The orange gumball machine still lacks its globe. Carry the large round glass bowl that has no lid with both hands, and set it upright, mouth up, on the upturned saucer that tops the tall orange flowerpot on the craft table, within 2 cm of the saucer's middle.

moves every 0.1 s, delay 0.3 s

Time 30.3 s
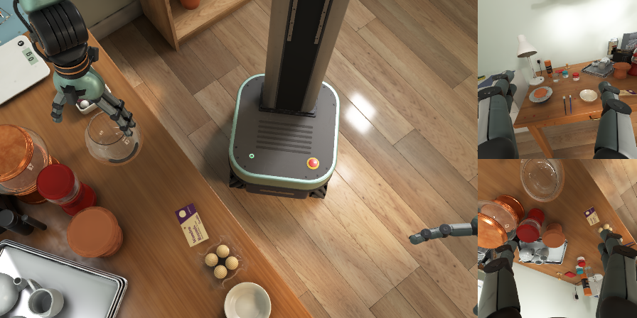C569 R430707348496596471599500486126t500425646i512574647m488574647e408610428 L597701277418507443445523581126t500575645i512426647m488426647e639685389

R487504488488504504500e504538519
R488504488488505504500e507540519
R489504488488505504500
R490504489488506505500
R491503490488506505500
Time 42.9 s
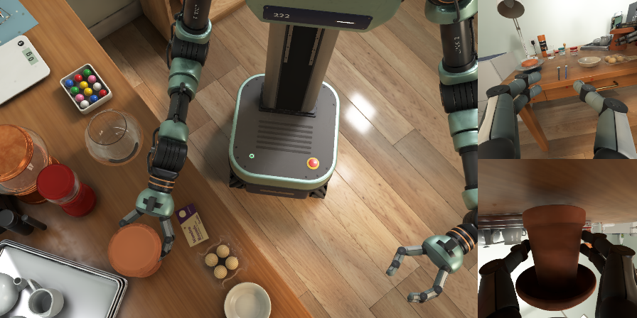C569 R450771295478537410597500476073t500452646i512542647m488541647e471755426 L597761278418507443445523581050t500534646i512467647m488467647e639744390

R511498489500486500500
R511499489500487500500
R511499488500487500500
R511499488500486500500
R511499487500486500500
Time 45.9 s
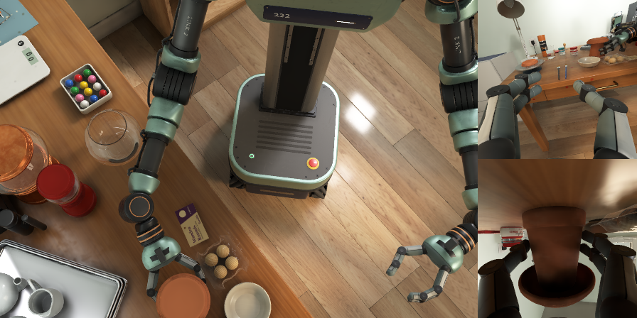C569 R474777270547537420586500551077t500449646i512544647m488543647e465744394 L597761278418507443445523581050t500534646i512467647m488467647e639745390

R482483532501499500500t500501500 L476503511502510500500
R480478537503498500500t500502500 L472506514503511500500
R482472538506497500500 L470508515504513499500
R484467536509495500500 L469508515504513499500
R485464535512494500500 L469508515505513499500
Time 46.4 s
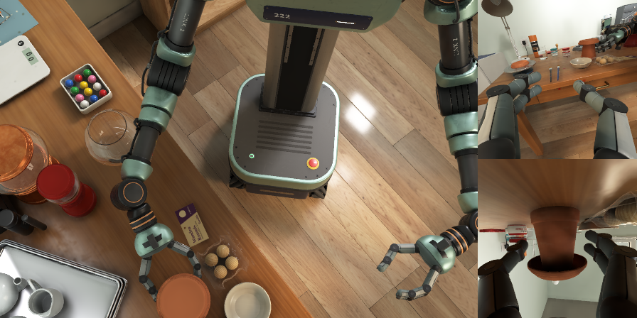C569 R467772281548539421586500552089t500446646i512551647m488552647e456746407 L589763281412508453455520587050t500534646i512467647m488467647e634745387

R486464535514493500500 L470507515505512499500
R487467538515492500500 L469506516504512498500
R487471539516492500500 L470505516504512498500
R487476539516492500500 L471504516504512499500
R488480539516492500500 L473503515504512499500
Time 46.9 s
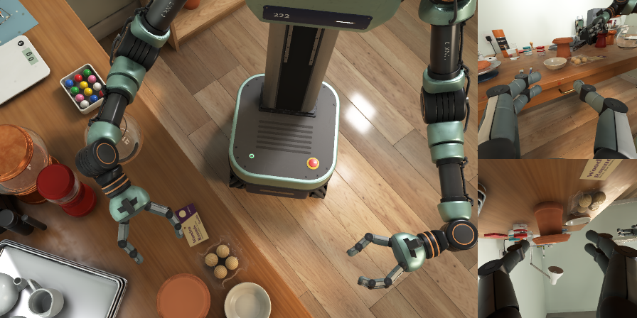C569 R458754301554554436580489558088t500447646i512551647m488552647e435735417 L571768289404513476477513597050t500534646i512467647m488467647e624746381

R488484539516492500500 L474502515504512499500
R488487539515492500500 L474500515504511499500
R487489541516492500500 L473500515504511498500
R486491542517491500500 L473499516503512498500
R485494540516492500500 L474499516504512499500
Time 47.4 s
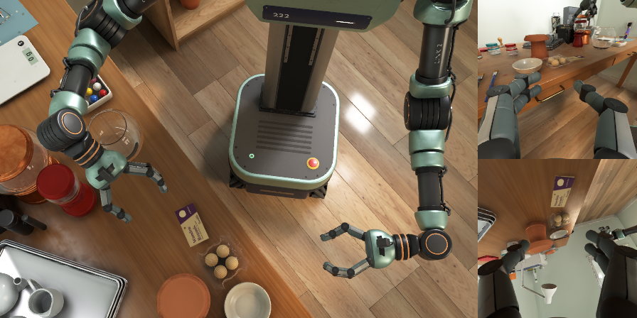C569 R451744323561570463572471563088t500447646i512551647m488552647e421720422 L555770297401515499500505600050t500534646i512467647m488467647e614745376

R484495541516492500500 L473500517504512499500
R482497543516492501500 L472500518504512498500
R480499544516492501500 L471501519504512498500
R478500544515492500500 L470503521505512498500
R477502542514493500500 L471506521505511497500
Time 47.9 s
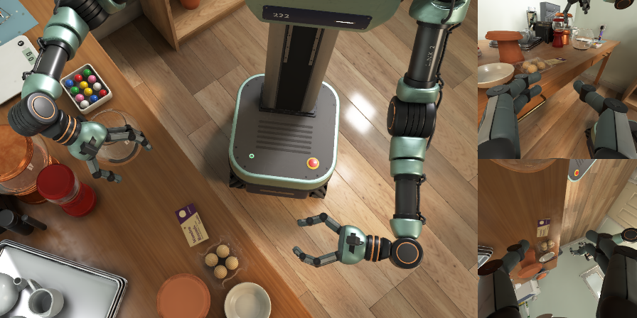C569 R441741345563578495563453562088t500447646i512551647m488552647e414708427 L540771306404517522522498598050t500534646i512467647m488467647e602741370

R477503537511495501500 L473508520504509496500
R479504532509496501500 L476509520503507496500
R482504526507496500500 L481510518503505497500
R485503520505497500500 L485510515503504497500
R491502512 L492506509
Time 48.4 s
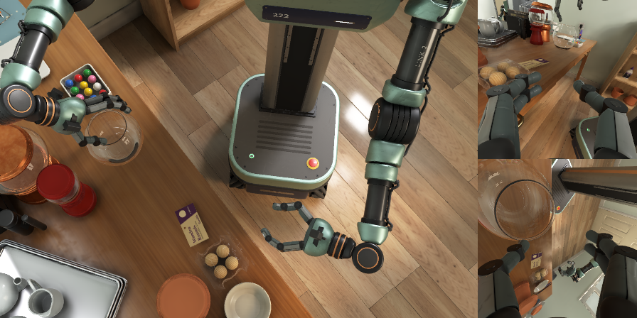C569 R428742367561576522557439555088t500447646i512551647m488552647e411697432 L523774317411519542540488591050t500534646i512467647m488467647e591736365

hold
hold
hold
hold
hold
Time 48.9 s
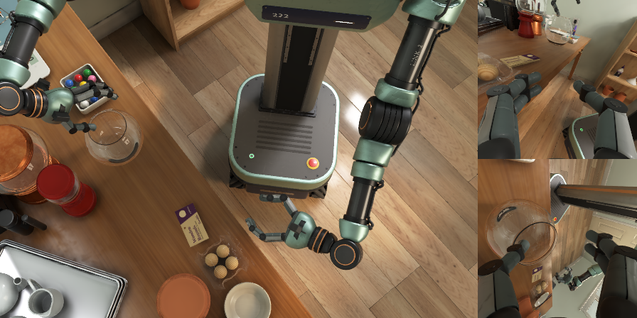C569 R422744374560575528555436554088t500447646i512551647m488552647e410695433 L517778322414520547544483588050t500534646i512467647m488467647e588734365

R502498502
R503498502 L502499501
hold
hold
hold
R507508503t500509500i500492500m500493500
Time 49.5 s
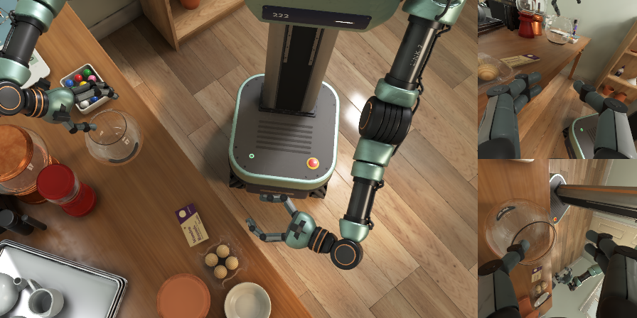C569 R422744374560575528555436554088t500447646i512551647m488552647e410694434 L518778321414520547544483588050t500534646i512467647m488467647e588734365

R513516505t500513500i500488500m500489500
R516520507i500488500
R517522507i500488500m500489500
R516522506t500504500i500488500m500489500
R514521506t500503500i500488500m500488500
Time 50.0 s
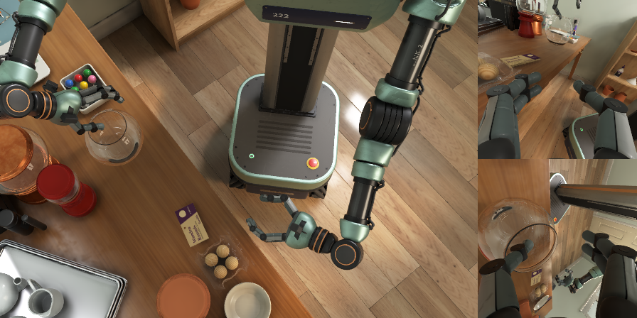C569 R426750375560575528555436553069t500457646i512542647m488544647e410693435 L518778321414520547544483588050t500534646i512467647m488467647e588734365

R512518506t500509500i500489500m500488500
R510513504t500512500i500495500m500494500
R507506503t500512500i500496500m500494500
R503501502t500503499i500496499m500495499
Rt500508497i500491498m500489497
